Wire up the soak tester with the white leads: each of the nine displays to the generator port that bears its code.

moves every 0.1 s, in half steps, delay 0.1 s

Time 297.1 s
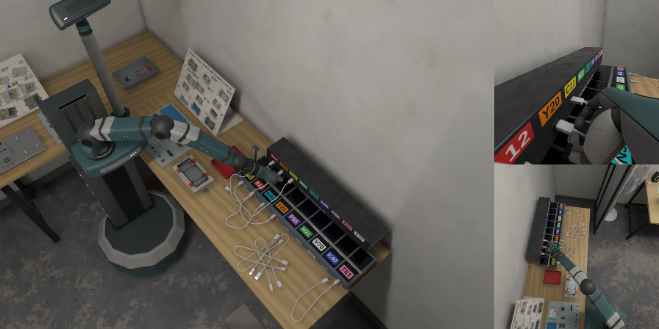C555 R527898508549575544567500425003t517533607i518558608m507545563e407813513

R512494511
R513496513
R514496514499498498500
R513498515
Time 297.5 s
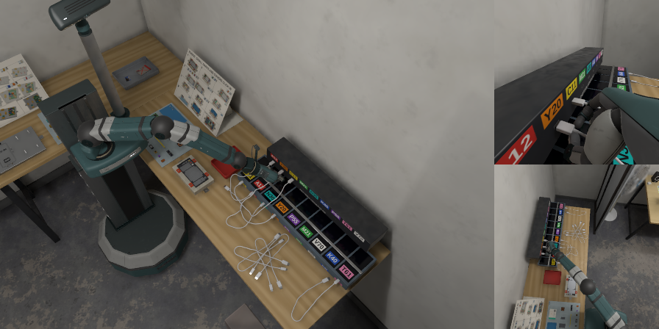C555 R528897508549575545567500426003t516533607i518558608m507545563e407814513

R509498511
hold
hold
R506500508t503513493i503487492
R505500506t501504498i501496498
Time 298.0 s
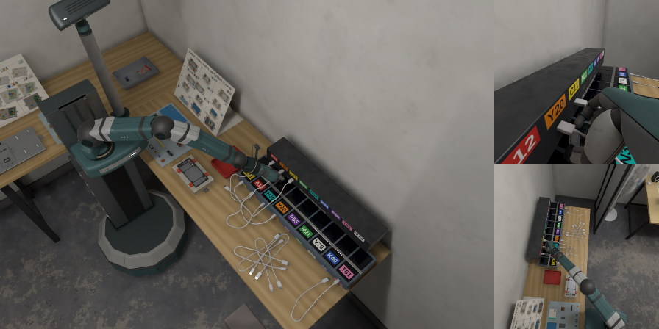C555 R529897509549575545567500426003t516533607i518558608m507545563e407814514

R503500503t500498500i500501500
R500500503500500500500t501496501i500503500
R499500498t501494501i500505500
Rt500496500
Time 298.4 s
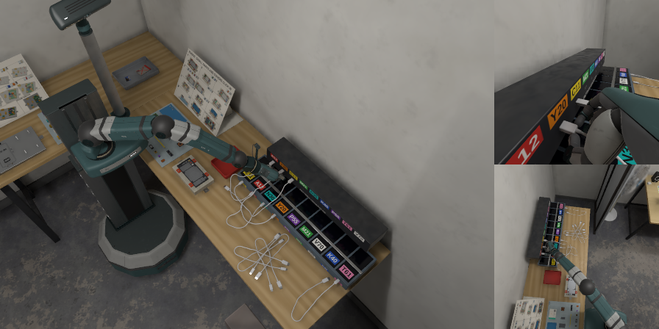C555 R529897510549574545567500426007t516531607i518561609m507545563e407814514

Rt500499500
R497502497t500501499i499502499m500499504
Rt501501499i499501499m500498507
Rm500498507
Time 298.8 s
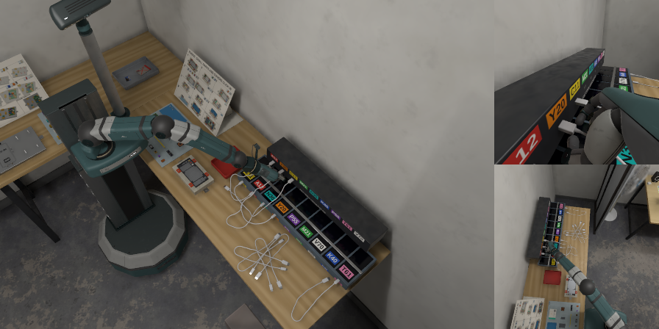C555 R529897509549575545567500426010t516529607i518565608m507544565e407814514

R500498500t502502500i500499500m500500508
R500494500t502504499i501496499m500501504
R496488498t501503500i500497500m500501503
R488478492500502500500t501505498i501495498m500501500
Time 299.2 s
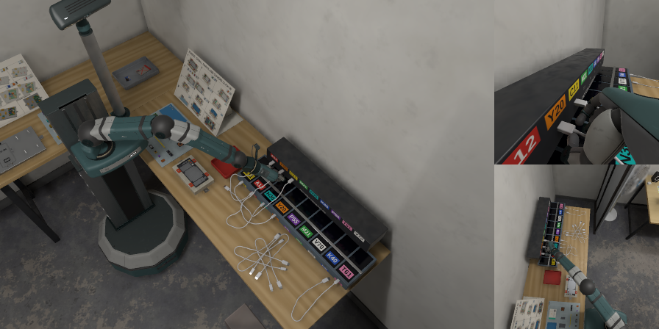C555 R529897509549575544567500426007t518531606i518563607m507543573e407813514

R479470484t500500501i500500501m500500501
R462472469498504501500t500502499i501496499m499500500
R446478456498506501500t499498501i499502501m500500501
R433492449498506504500m500500501
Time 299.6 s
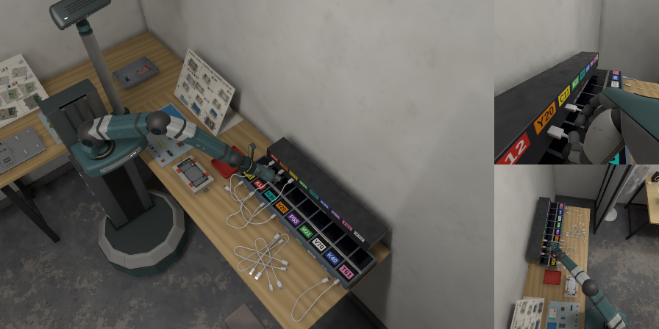C555 R523892504550575543565499424003t518534606i519560607m506543573e404805512

R424508446497508505500
R423524441497508505500
R423534441495506507500
R425540443495506507500
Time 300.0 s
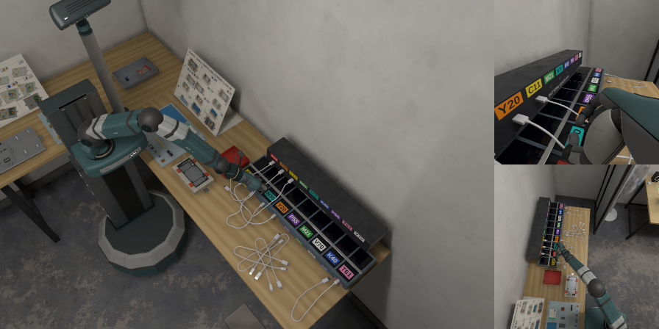C555 R507894492551577539561500421006t517532606i518562608m506543574e399795508

R423542444495506507500
R420544447496506508500
R419544448496508508500
R420546452496506508500
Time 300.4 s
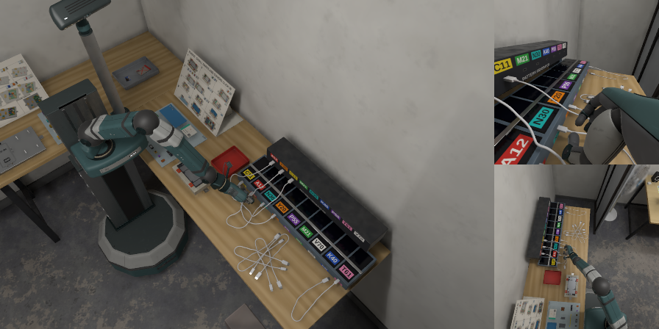C555 R491903481548581534557500418006t517532606i518562608m506543574e396792502

R423548457495506507500
R433554462495506507500
R443556469497504505500
R464546481498502504500
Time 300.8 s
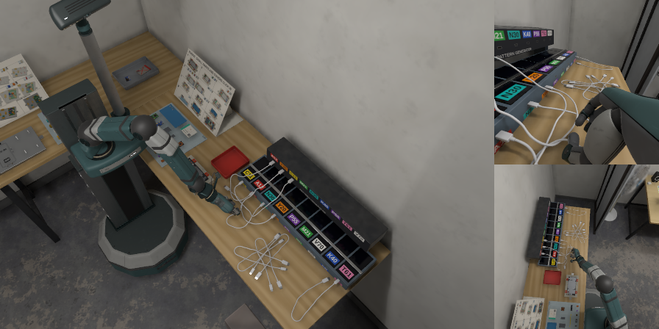C555 R476913473546584529554500416006t517532606i518562608m506543574e395793496

R479532486500502503500
R491514492
hold
hold
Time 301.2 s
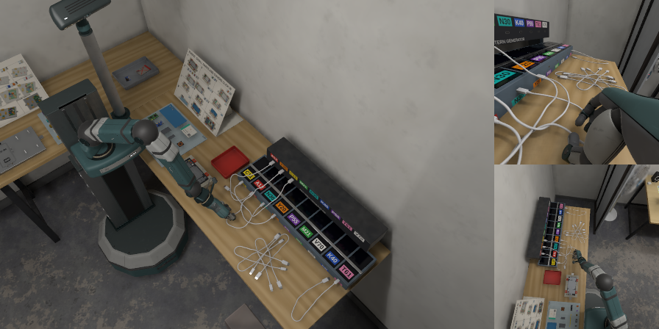C555 R472919470545585528553500415006t517532606i518562608m506543574e396797493

R500500500
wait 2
R507506502500498500500t500498500i500502500
R515512503
R523520507500496500500
R529526507
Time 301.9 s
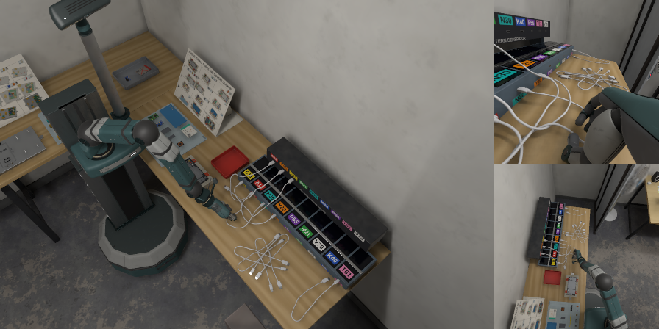C555 R474920471545585528554500416008t517531606i518564608m506543574e396798493

R521530506
R510526502500498500500
R503518500
R500512500
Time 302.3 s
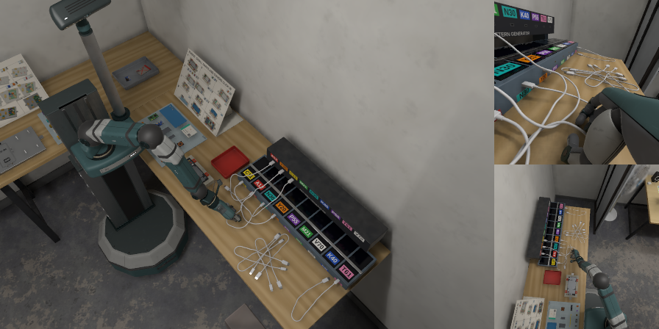C555 R478926472544585529555500417009t517530606i518564608m506543574e399804494

hold
hold
Rt500505500i500495500
hold
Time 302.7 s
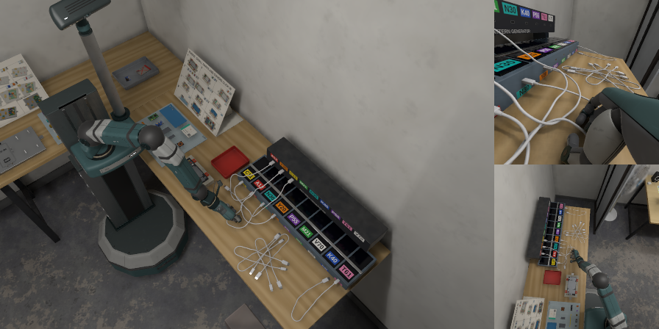C555 R478927472544585529555500417008t518531606i518564608m506543574e400806494

hold
Ri501495500
Ri501495500
Rt500501500
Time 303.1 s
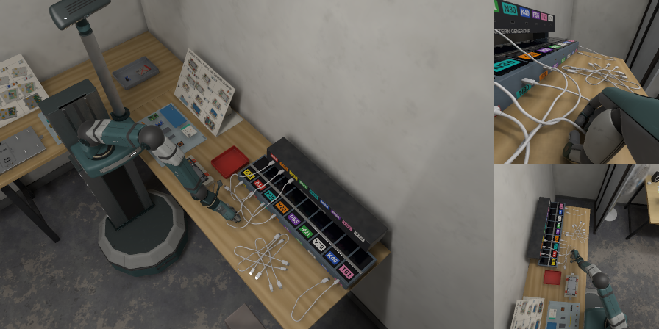C555 R478927472544585529555500417001t518535606i518558608m506543574e400806493

Rt500502500i500495500
Rt500503500i500495500
hold
Rt500503500i501495499
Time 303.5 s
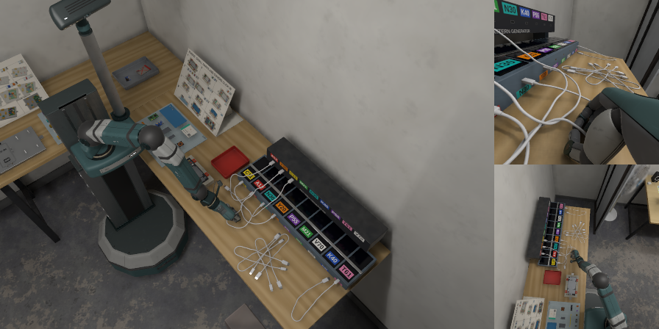C555 R478927472544585529555500417000t518537606i519552608m506543574e400806493

Rt500503500i501495499
Rt500504500
hold
Rt500501499i500498498
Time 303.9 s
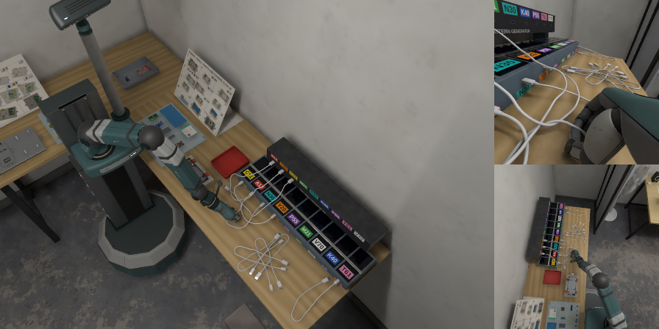C555 R478927472544585529555500417000t518539607i520550608m506543574e400806493

Rt500504498i501495497m500500498
Rt500507496i501493495m500500497
Ri501493495m500500497
Rm500500497
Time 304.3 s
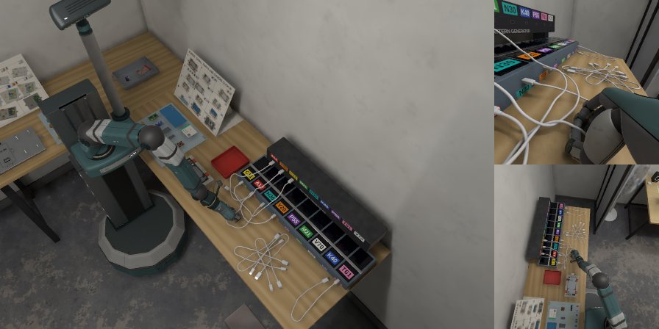C555 R478927472544585529555500417000t518539606i521548607m506543572e400806493

Rm500500497
Rm500500497
Rm500500497
R499498498m500500497
R499494496m500500497
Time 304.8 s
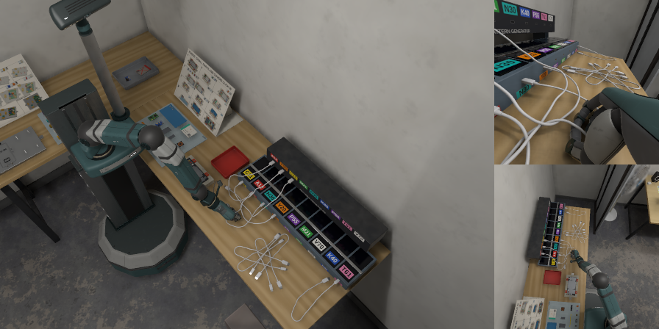C555 R478927472544585529555500417000t517540606i521549607m506544568e400806493

R497486487500502500500m500500497
R491478476500504500500m500500497
R487478465500506500500m500501498
R485480456500508500500
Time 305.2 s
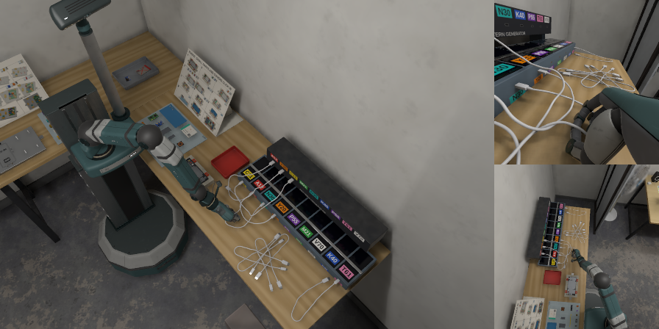C555 R477924469544585528553500415000t517540606i521549607m507544564e398803493

R480486447500508503500m500501499
R476492439498508504500
R474496436498508504500
R474498436498510504500
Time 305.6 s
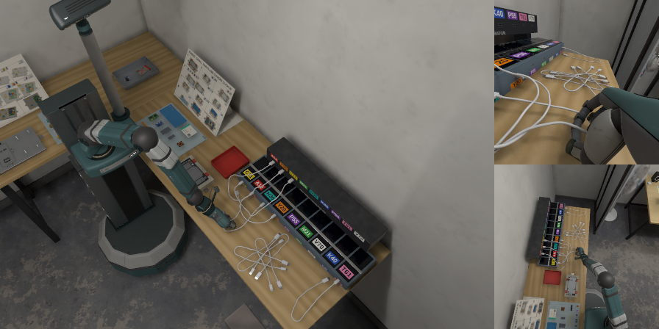C555 R473922457545586525548500412000t517540606i521549607m506545563e395801488

R475504441498508504500
R478510445497506503500
R484516451498506504500
R485518456498504504500
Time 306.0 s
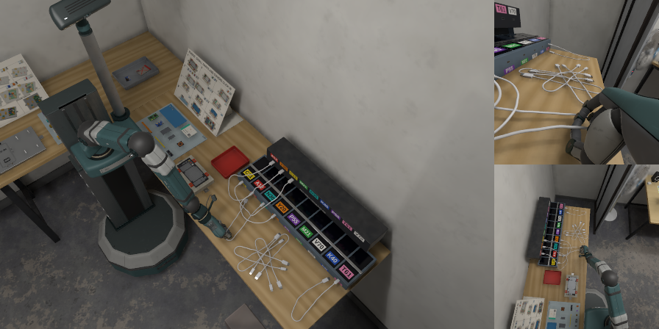C555 R468923446544587521544500410000t517540606i521549607m506545563e393802482

R488516463498504504500t501505498i500495497
R490510472t501503499i500497498
R493506485t501504498i500496497m500500501
Ri500495497
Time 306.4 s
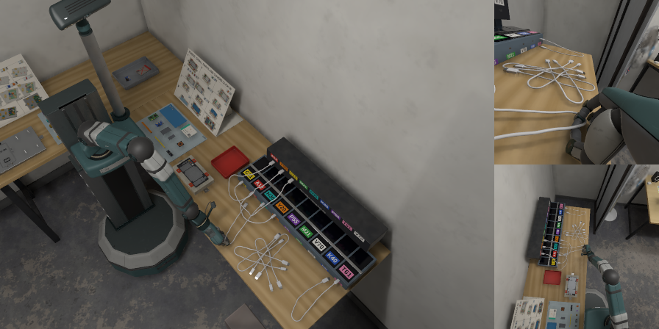C555 R466926439542589520542500409000t517539606i521549607m506545563e392805479

Rt501505497i500494496m500501500
Rt502506497m500500499
Rt502507496i501493495
hold
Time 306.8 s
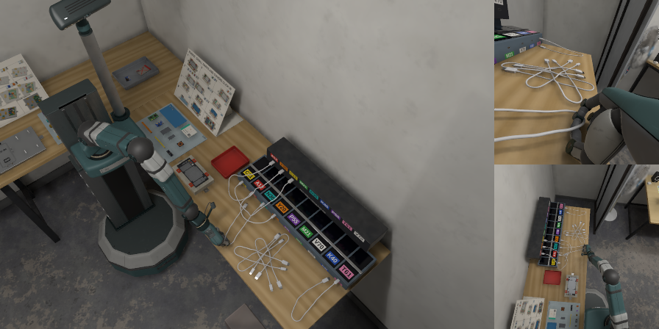C555 R466926439542589520542500409000t517539606i522548607m506545563e392805478

R500500500i500493495
hold
hold
Rt502507497i501494496
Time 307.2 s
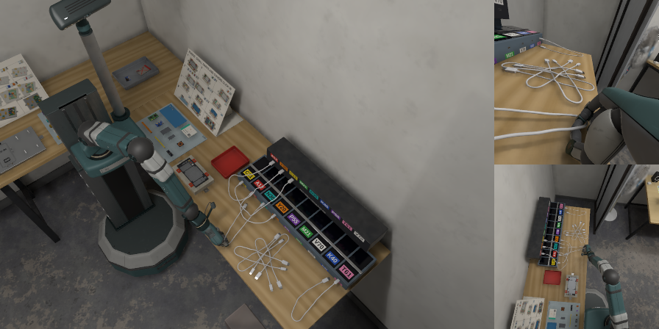C555 R466926439542589519542500409000t517539606i520548607m506545562e392805478

Rt501505498i500496497
Rt501504499i500497498m500500501
Rt501499500i500503499m500500503
Rt501494501i499512500m500497506
Rt501491500i498515500m500500507
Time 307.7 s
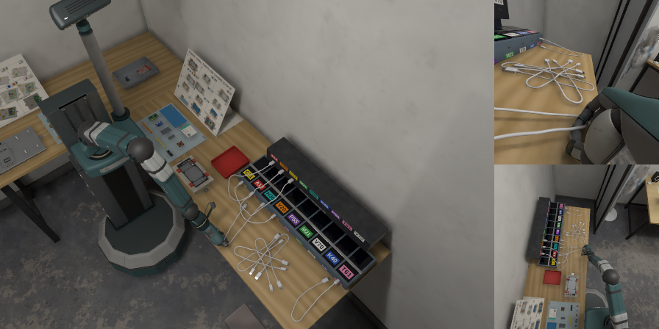C555 R466926439542589519542500409000t517539606i519549607m507545563e392805478

Ri498515501m500500505
Ri498512501m500501507
Ri498509501m500500507
Ri498507501
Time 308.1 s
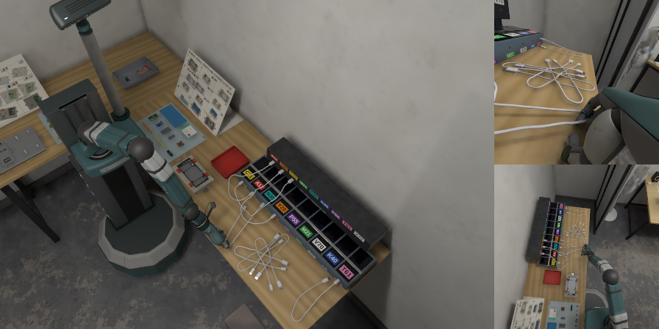C555 R466926439542589519542500409008t518530606i518563607m507544571e392805479

Rm499500503
R500500500i498504501
R501500504i498503501
R505502509500498500500i498502501m500500499
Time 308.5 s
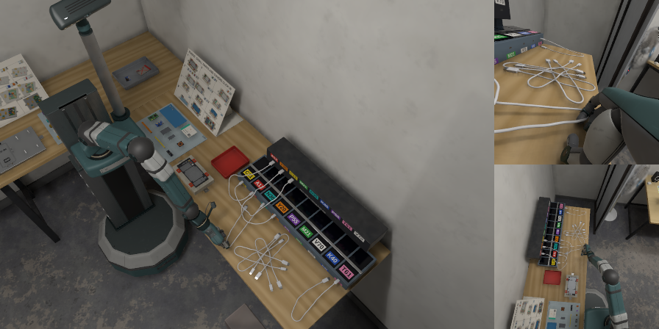C555 R466926440542589520542500409011t518530606i518567607m506544577e392805479

R507502512
R506500513500498500500i499500501m500499498
R506498513m500499498
R502496512500498500500i499499500m500499498
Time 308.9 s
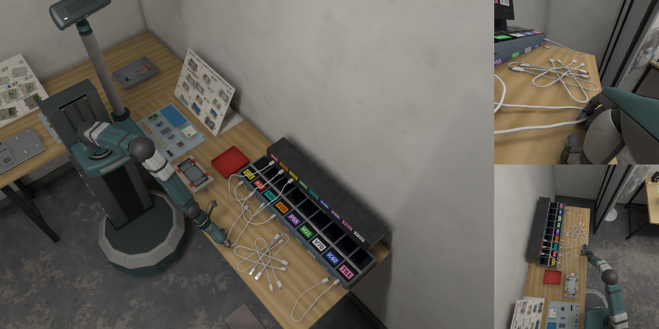C555 R467926442542589520544500410011t518529606i517568608m506544577e392805480

R502496512i500498500m500500498
R500492510
R502484512500498500500i500498499
R501472514
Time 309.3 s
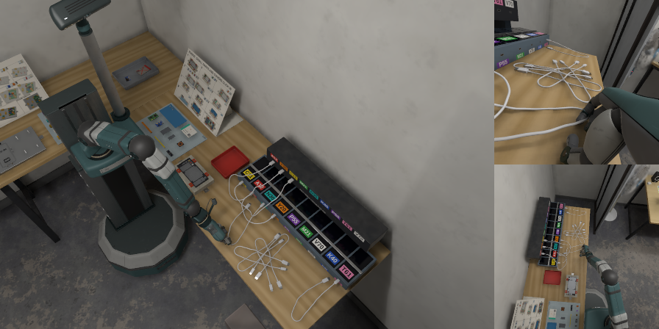C555 R468925444541589521545500410010t518529606i517566609m506544574e393804481

R503466523502498499500i500498499
R512472540500496497500
R518484557502494496500m501500500
R525496575503492495500
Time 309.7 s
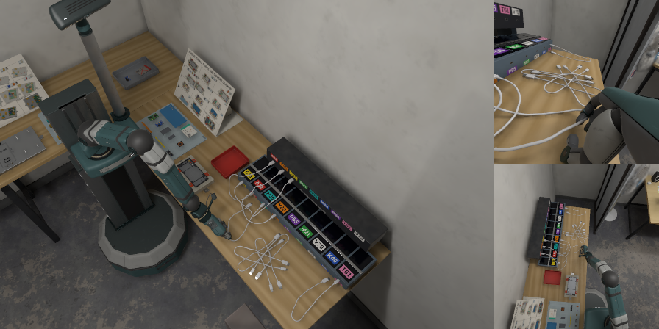C555 R469920449542588522546500411009t518530606i517565608m506543574e392799484

R526500579505492493500
R522502568503494495500
R515502547503496495500
Rm499500500
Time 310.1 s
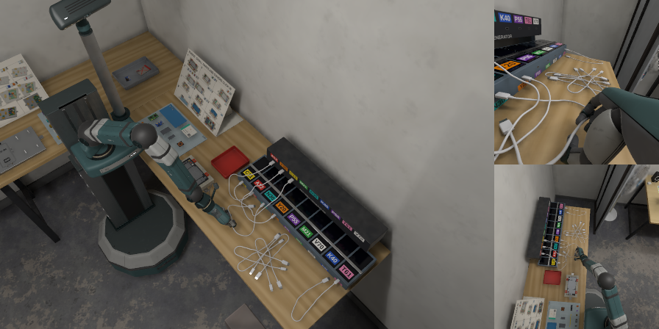C555 R473919463544586526551500414009t518530606i518565608m507543574e395798490

R503500510m499500501
hold
hold
hold
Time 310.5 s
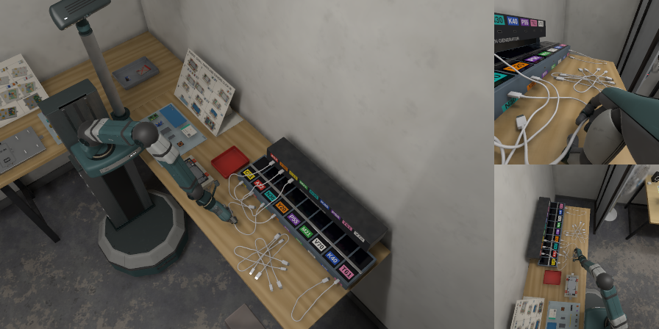C555 R474919467545585527552500414009t518530606i518564608m506543574e396798492

R500500500495494504500t499493500i499507499
R499498498489488509500i498509499
R499496498480478514500t499494500i498509499
R499496498474468519500i499506500
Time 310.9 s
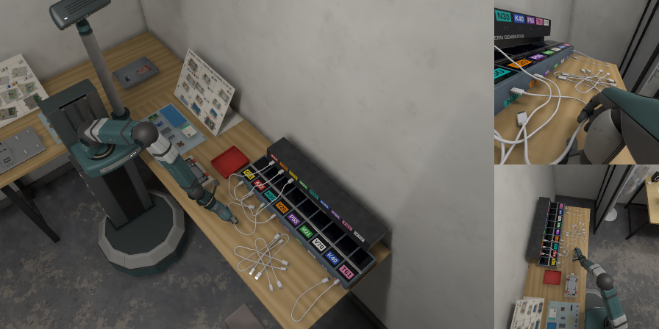C555 R474919466540588526557498418018t517524606i517571607m506543575e396798492

R499496498466458525500i500501500
R497496500460448530500i500499501
R497496500458442531500i500498501
R496496498460442530500i500498500
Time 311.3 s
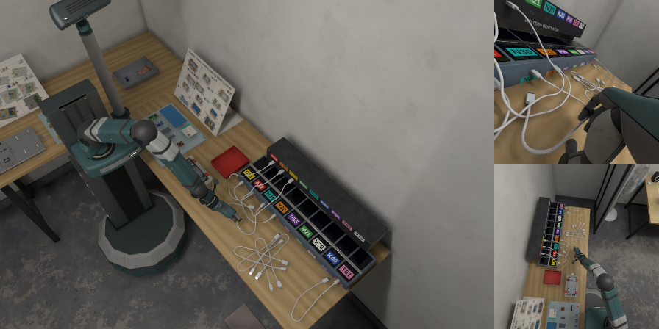C555 R473919465517598511581492441021t517522606i516574608m506543575e395796492

R496496498466448528500i500498500
R497496500472456523500i500498500m500500499
R500498500481470515500i500498500
R500498500489480509500
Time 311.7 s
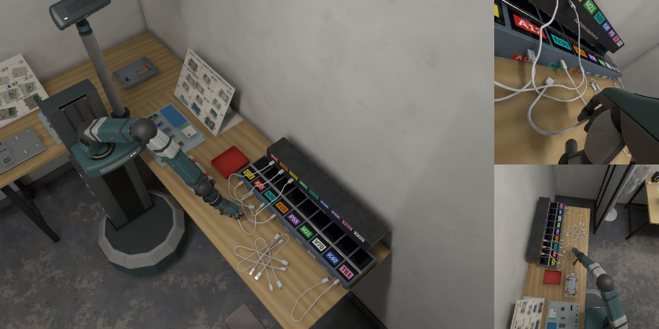C555 R471918464499599490596499474020t516522606i517572608m506543574e395795494

R498500501494490505500
hold
Ri500501500m500500501
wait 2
R501504507502502499500t500501500i500498500
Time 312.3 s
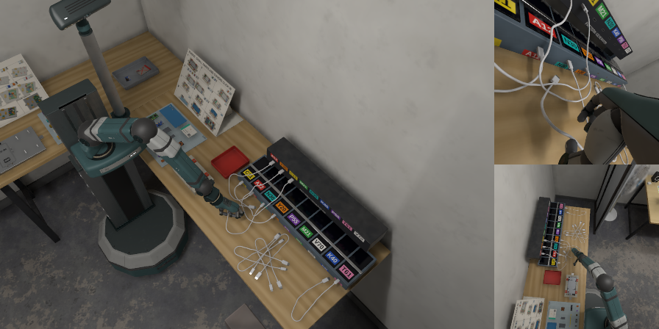C555 R471918464497599486598501480020t516522606i517572608m506543574e395795494

R498506517504504499500t501503499i501496499m500500498
R496510527507506496500t500501500i500499500m500500499
R494512533510510497500t501504499i501497499m500500498
R495514535513514494500t500499500i500499500m500500501
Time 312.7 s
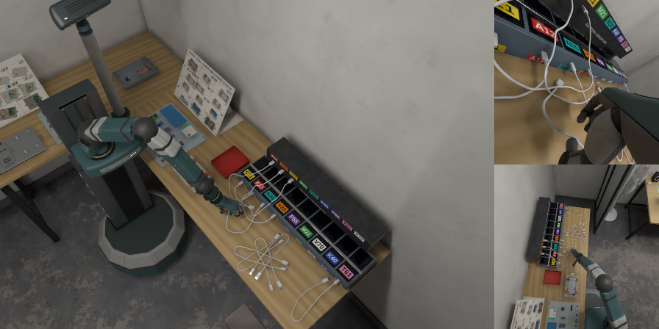C555 R471920468498599490597500477017t517524606i517569607m506543573e396795495

R498512530515518493500t500502499i500496499m500500499
R500510526518522493500t500501501i499499501m500500501
R501506520519524492500t500502500i500498500
R501506520521526491500t500500501i500500501
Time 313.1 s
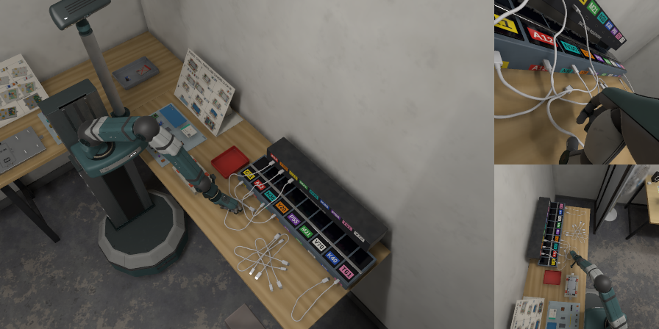C555 R471922475502600502593499463014t517526606i517567608m506543573e397796497

R500506518521526491500i500501500
R501506514516520492500t501500500i500501500
R500504510512514496500
hold
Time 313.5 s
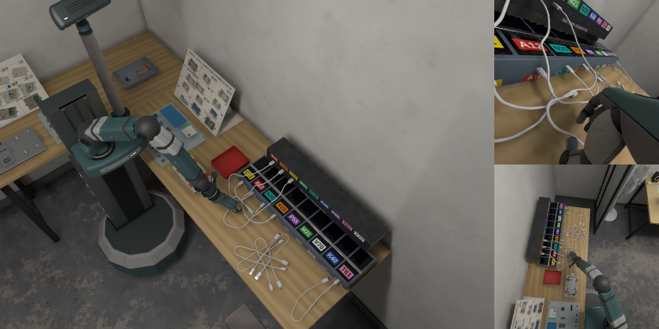C555 R471923478509599513586499449014t517526606i517567608m506543574e397796498

R500500503
R501500502500500500500
hold
hold
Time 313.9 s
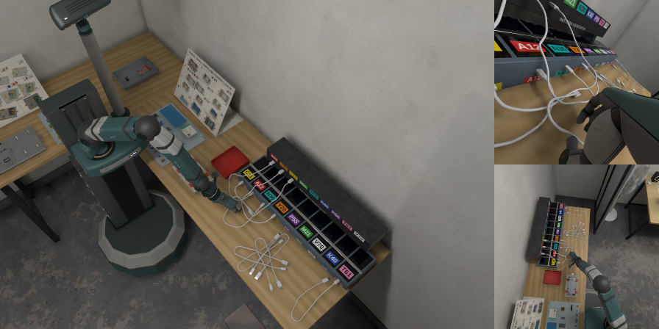C555 R471923479509598515585500447014t518526606i517567608m506543574e397796498

hold
Rt500503500i500497500
Rt500505500i500495500
hold
Ri501495500
Rt500502500i501495500
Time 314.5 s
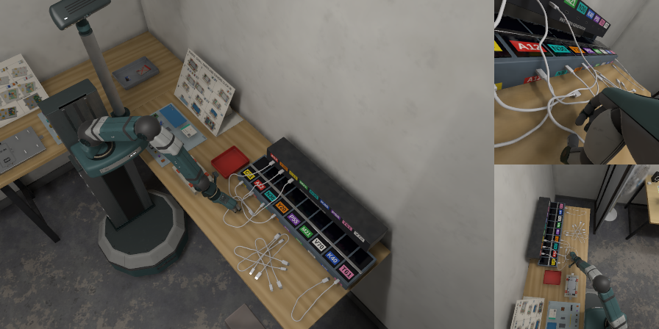C555 R471923479509598515585500447008t518530606i518563608m506543574e397796498

Ri501495500
Rt500497500i500495500
Ri500495500
Ri500495500
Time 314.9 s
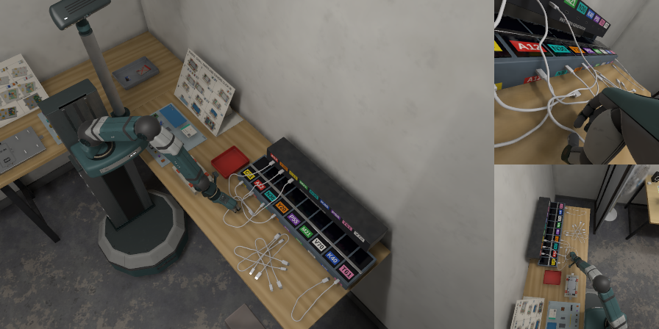C555 R471923479509598515585500447005t517530606i518558608m506543574e397796498

Ri501495500
Ri501495499
Ri501495499
Ri500495499
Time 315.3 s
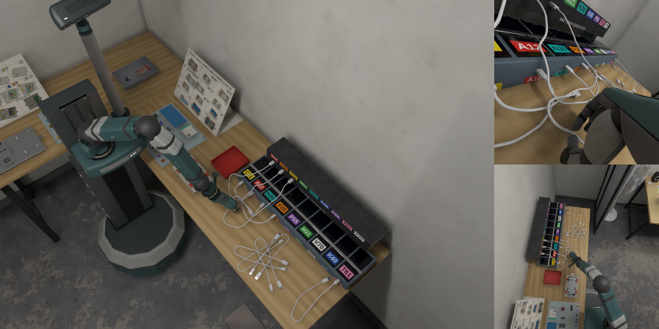C555 R471923479509598515585500447004t517528606i519552608m506543574e397796498

Rt500501500i500499500
Rt500505499i500498499m500500499
Rt500505500m500500501
Rt500505500
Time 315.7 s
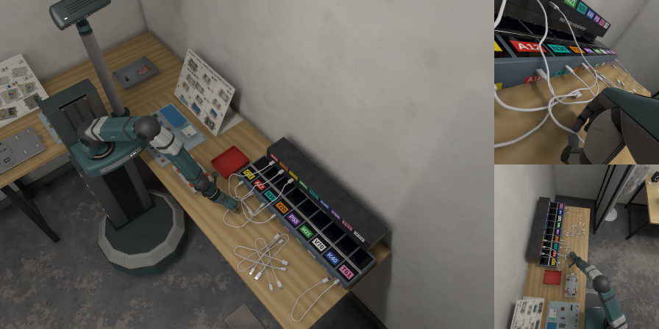C555 R471923479509598515585500447000t517531606i520549607m506543573e397796498

Rt500505500
Rt500505500
Rt500506500
Rt500501499i500499499
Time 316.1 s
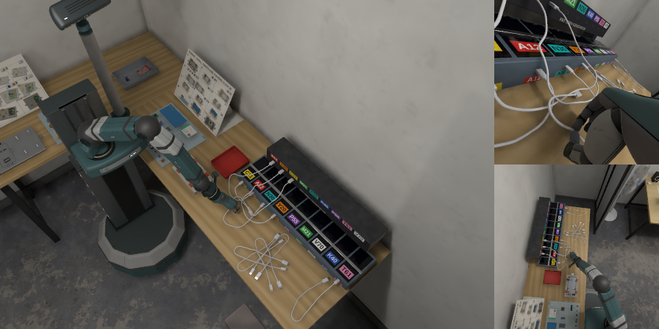C555 R471923479509598515585500447000t517535607i519550608m506543574e397796498

Rt501504498i501496497m500500499
Rt501506496i502493495m500500497
Rt501508496i502492495
Rm500500497
Rm500500497
Rm500500497
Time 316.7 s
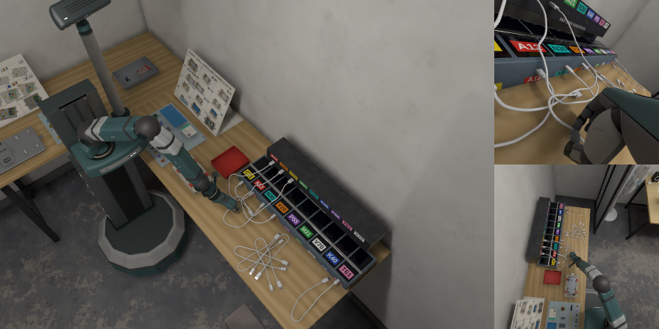C555 R471923479509598515585500447000t518536606i520549607m506543572e397796498

Rm500500497
Rm500500497
R499498498m500500497
R497494497500502500500m500500497
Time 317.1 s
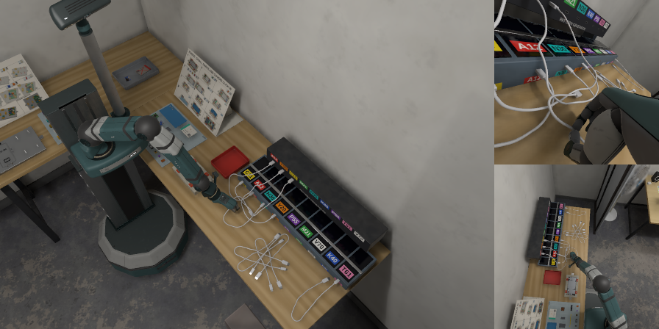C555 R471923479509598515585500447000t518536606i520549607m506544567e397796498

R491494486502506499500m500500497
R483494473505512496500
R473496460506518495500m500501498
R466496453506520495500
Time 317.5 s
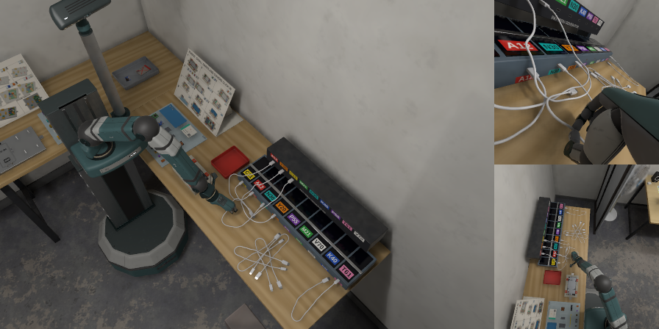C555 R469922475512598516581500442000t518536606i520549607m506544564e396795497

R467500450505520496500m500501499
R468502448503518497500
R470506447502516499500
R471506446500512500500
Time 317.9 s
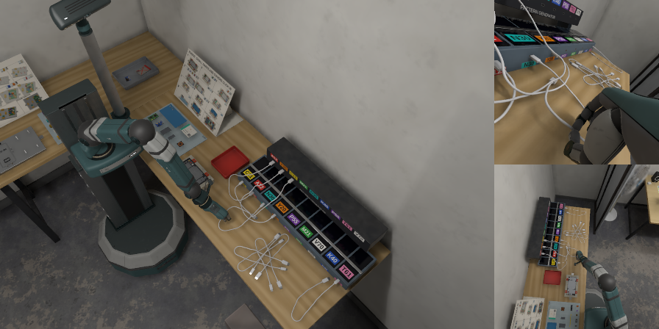C555 R463922466517597518573500432000t518536606i520549607m506545563e393794491

R473506448500510500500
R472508450498510501500
R475512456
R478514464497502503500
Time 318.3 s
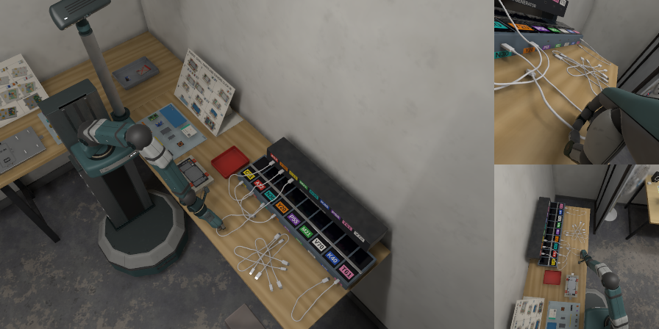C555 R457924455518597516568500426000t518536606i520549607m506545563e391795486

R484514474498500504500
R488510482498500504500
R492506491
hold
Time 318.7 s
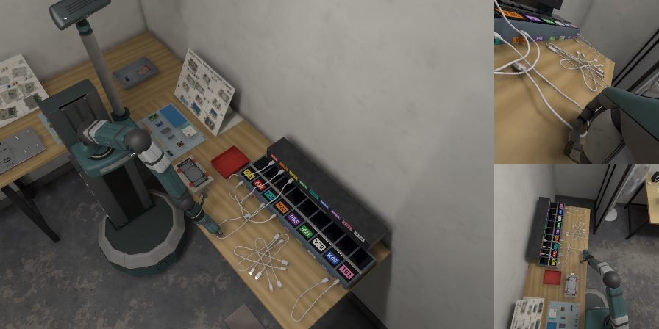C555 R454926451516598515567500426000t518536606i520549607m506545563e390797483

hold
hold
R500494500
R500484500t500504498i500499498m500500502
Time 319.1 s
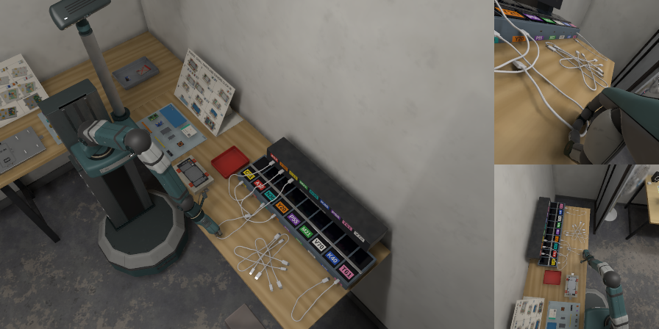C555 R454926450515598514567500426000t518536606i520549607m506545563e390797482

R503474500500500497500t500498500i499508500m500499504
R507470505502504496500t500494501i498514500m500499509
R517474512505508491500t500493502i498513501m500499505
R530484517510514484500t500495501m500500503
